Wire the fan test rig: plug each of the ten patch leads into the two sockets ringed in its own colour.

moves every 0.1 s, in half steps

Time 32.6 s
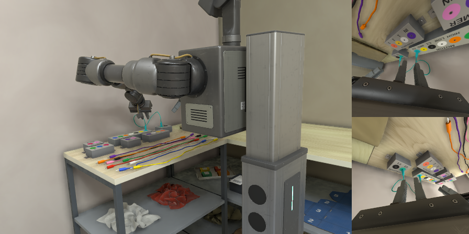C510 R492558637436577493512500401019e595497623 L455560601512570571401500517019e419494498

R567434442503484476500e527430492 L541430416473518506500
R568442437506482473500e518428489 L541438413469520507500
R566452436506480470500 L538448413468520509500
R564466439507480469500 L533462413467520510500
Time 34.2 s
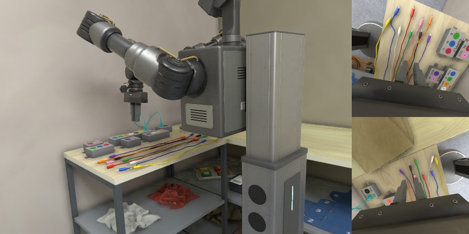C510 R525553605513599510558501419019e572459610 L450552535491599490425500566016e429457492

R517560481519486474500e404502469 L466560442473514524500e529508545
R519574479520488472500e397522471 L475574447473514527500e530536562
R519588476521490473500e393550475 L485592460474510525500e536560579
R519596479519494476500e397570477 L494598471477508525500
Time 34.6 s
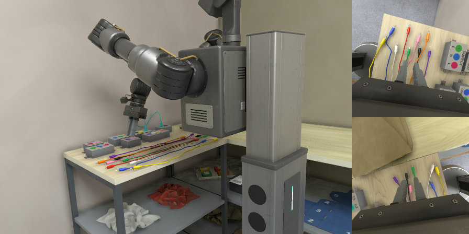C510 R528568601529592525565500424019e552463605 L446568526473593474431500573016e435463504

R515590484515496484500 L502592483483506519500
R508574491511498488500 L505574491488502513500
R504542496 L503542497495500506500
L501516499
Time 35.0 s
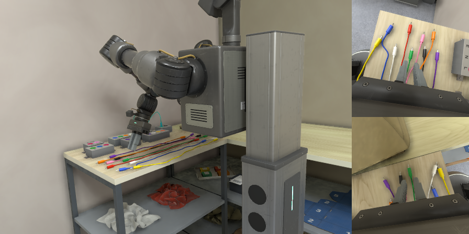C510 R530581600536588531566500425019e539475602 L446581524465588468433500574016e441476515

hold
hold
hold
R509504508508500491500 L490504491493500507500
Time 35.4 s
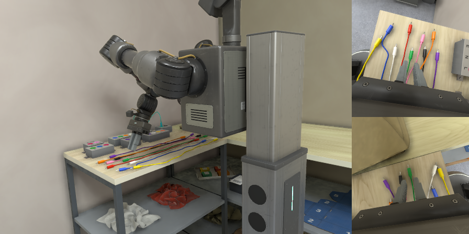C510 R530581600536588531566500425019e539476602 L446581524465588468433500574016e441476515

R519508515516500482500e455512470 L479510481487500515500e537508528
R527518521521500473500e434522451 L473520476480500522500e554516544
R525524523523502475500e432536449 L473526476480500522500e554532544
R521530516520502478500 L484530482484500518500e538546535
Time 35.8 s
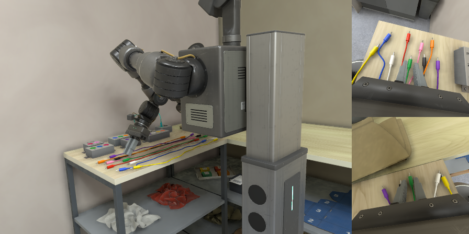C510 R535585604549576543565500424019e529480594 L441585519454578457432500574016e449480522

R510532509515500484500 L490530491489500512500
R504526504 L496524499495500506500
R503522500503500497500 L499520499
L500510500
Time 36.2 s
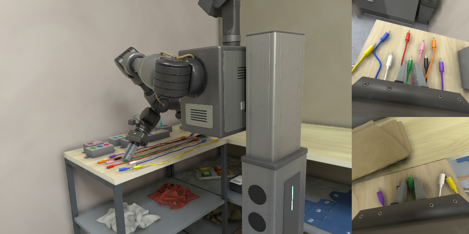C510 R536590604554571546565500424019e523488591 L440590519451574455432500574016e452487525

hold
R500502500
R500502500500500500481 L500502500500500500484
hold
hold
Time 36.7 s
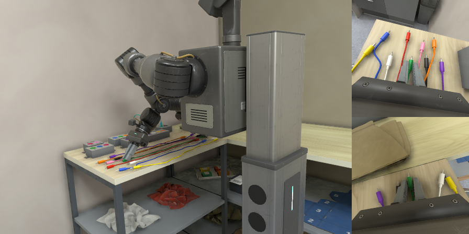C510 R536590604554570546565500424011e523489591 L440590519451574455432500574011e453487526

hold
hold
hold
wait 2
R493488502497500503500 L502488504505500494500
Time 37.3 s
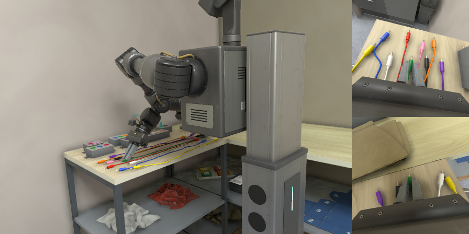C510 R536590604554571546565500424010e523489591 L440590519451574455432500574010e453487526

R487474502495500506500 L502472510509500490500
R479452500491500510500 L501450514516500482500
R471438493488502513500 L502436515520498478500
R464428489484504518500 L498426517524494473500
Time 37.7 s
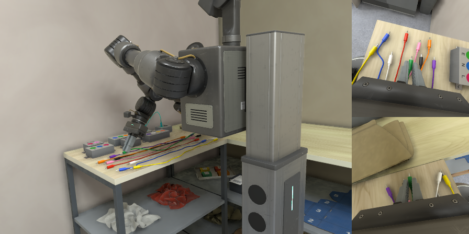C510 R531580604549577541565500424010e527479593 L440579522461585464432500573010e445476518

R458428486481504518500 L497424519524494471500e436414412
R454428485481504518500 L492426517525492469500e439424404
R450430481480506519500 L492428515523490469500
R444432476478508521500 L489432512523488469500
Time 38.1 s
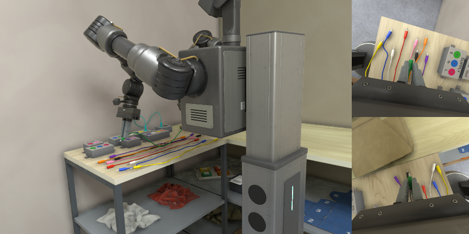C510 R523567601540587530562498422010e537465595 L439567525479595476428502570010e433461500

R439432472477510520500e537448498 L486432509524486471500
R435436468476512521500e528458496 L483436506523484472500e439488398
R429438462474514522500 L482438505521482471500e443502402
R423442457474516522500 L478444504518480471500e450508409
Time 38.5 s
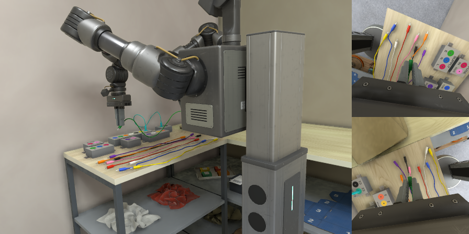C510 R508553593526596509556493417010e544456595 L436552526503600492421508561010e421457479

R420446454473516521500 L476446503517480472500
R416450450471518523500 L475450501516480474500
R414454446473518521500 L473454497514480475500
R410458445473520521500 L472460499513480477500
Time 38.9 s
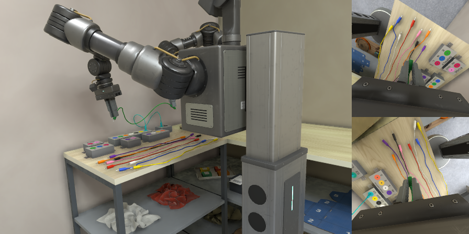C510 R491543583512599489547484413010e544455595 L431542526521598504416516551010e414458463

R405462444471522520500 L469464499510480477500
R401468445473524518500 L464470497506480478500
R397472450475524518500e468526490 L463474499505480480500
R389476459477526520500e464528486 L459478503506480481500
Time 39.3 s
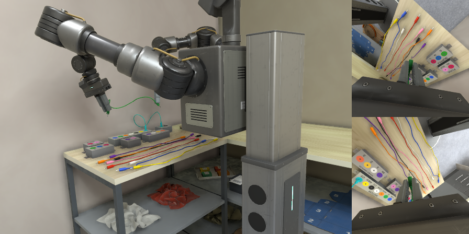C510 R471536573497595470535473410010e539459594 L424536526534593513413527540010e411461455

R384480473480528519500 L454482509508480483500
R381486494485528522500 L448486518509478487500
R383492518490530523500 L448492528512474490500
R389500542495528523500 L445498537517472496500
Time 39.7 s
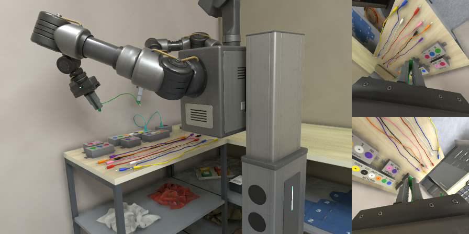C510 R448533573477590463521468408010e530466590 L413533530540588526410533528010e409465452

R394506557501528525500 L447506541521472500500e485530475
R404518564508524527500 L450518541526474507500
R415530566513522528500 L454530539529476510500
R429546563517520532500 L461544534533480514500
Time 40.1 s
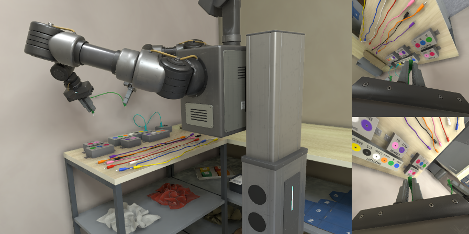C510 R429537585456586473512475404010e523475587 L403538538530583547405525517010e406473447

R443560554520516532500 L469558528533484517500
R460578542521512533500 L478574521534486520500
R472590528523508531500e528568547 L487586515532490521500e488572454
R482602516523506529500e526572540 L492600509529492518500e490574461
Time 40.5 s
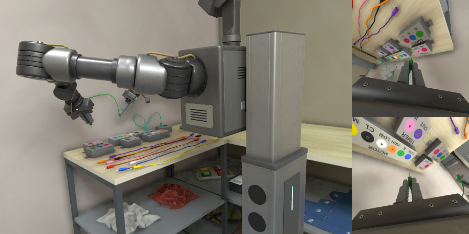C510 R421553592437577488508491401010e527488595 L399553542515574566401509512010e403486437

R489606509520504523500e518574530 L496604504525496517500e494574473
R496598504512502516500 L499596501518498513500e495566485
R500582503508502510500 L500580500512500508500e497550494
R501556501 L503556500
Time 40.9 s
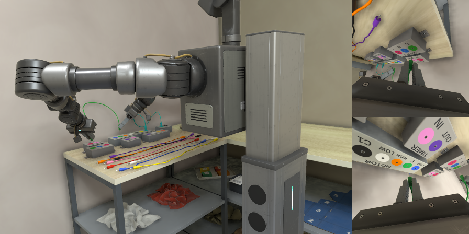C510 R420571593430571495506499400010e529501598 L398571543508567574401500511010e401499434

R503536500 L504536498
R501520499 L504522498
R501514499 L501514501
R500510500 L501510501
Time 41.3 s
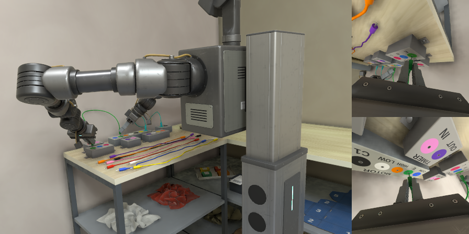C510 R420575593430571496506500400010e529505598 L398575543509567574401500511010e401502435

R501510501 L500508500
R500510500 L500508500
R501512499 L500510500
hold
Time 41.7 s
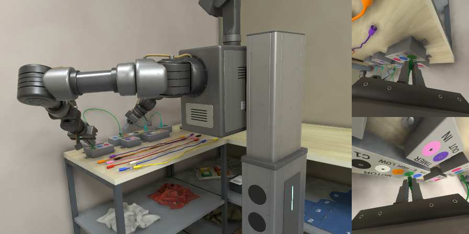C510 R420576593429570496506500400010e529506598 L398577543508566574401500511010e401503435

hold
hold
hold
R501512499 L500510500
R501520499 L500518500
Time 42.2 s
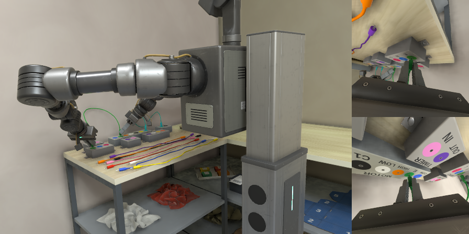C510 R420577593429570496506500400010e529507598 L398577543508566574401500511010e401503435

R501526499 L500524500
R500532500 L500530500
R500538500 L500534500
R499540499 L500534500496500499500
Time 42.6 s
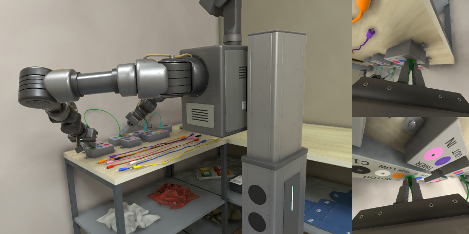C510 R420579593428569496506500400011e529509598 L398579543508565576401499511010e401505435

R501538499 L500536500
hold
hold
R501520499 L501518499
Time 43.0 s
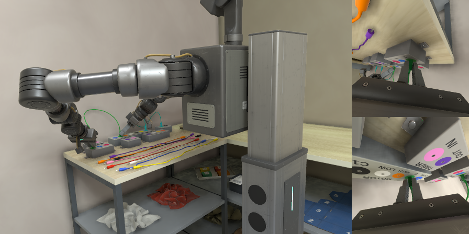C510 R420579593427568497505501400010e529510598 L398579543507564576401498511010e401506435

R501504499 L501504499
R501500499 L501498499
R501498499500498494510 L501498499496500499510
R503498500501500499509 L501496499497500500509
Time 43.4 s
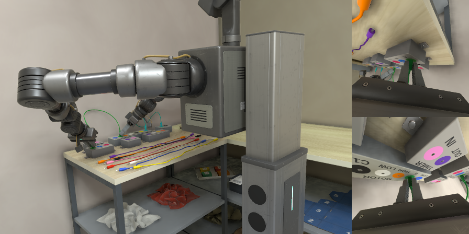C510 R420579593429570495506500400010e529508598 L398579543508567574401500511010e401505435

hold
hold
R503496500 L501498496
R513486501e508478510 L499488486
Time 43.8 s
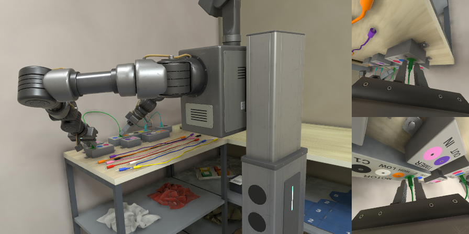C510 R421578593429571496506500400019e529508598 L398578543508567574401500511019e401504435

R527472500499498499500e524466522 L497474473
R548452495500498497500 L501454457497502500500
R562438489500496494500 L506440449494506500500e507460447
R571426481501492490500 L512428446490510502500e510452453
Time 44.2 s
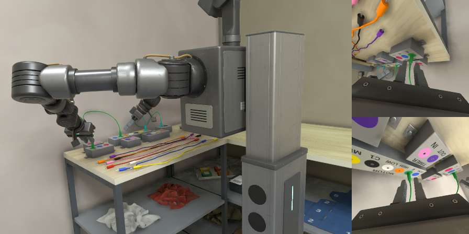C510 R427572592430571495507500400019e536499604 L398572536509568573401500512019e402499427

R575424474501490487500 L517424448487514502500e511450461
R578426465502486483500 L522424452483518504500e510450474
R579428461502484480497 L528426458480520504497e509444490
R582436458503482476500 L535434462476524505500
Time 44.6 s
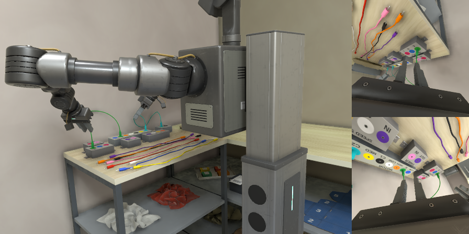C510 R444555586439579491516500401019e544483608 L402555525515576564403499523019e404489421

R582442458504480474500 L538442467472526507500
R582452461506478473500 L540452471472528510500
R580464465507480471500 L538464476472526510500
R579478472507480471500e510442483 L539478478474526511500
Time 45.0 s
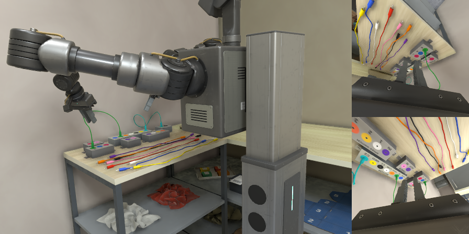C510 R460546578455588487529501404016e549470606 L410546519520586546408500540016e406479425

R578486476509480473500 L540486480472526513500
R579496485510480474500 L542496481474528514500
R580504492511480473500 L542502487475526515500
R585510502511480473500 L546508491477526517500
